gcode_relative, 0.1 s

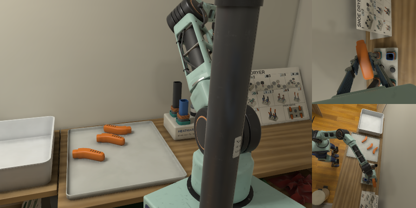R 575 -544 336, 38 -44 -81, -90 3 -44, 35. Base. Camera -317 415 608, 77 -52 -35, -56 -83 1

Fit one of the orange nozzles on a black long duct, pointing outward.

G91 G1 X1.1 Y-0.6 Z0.6 A1.9 B-2.2 C-2.7 S0.0
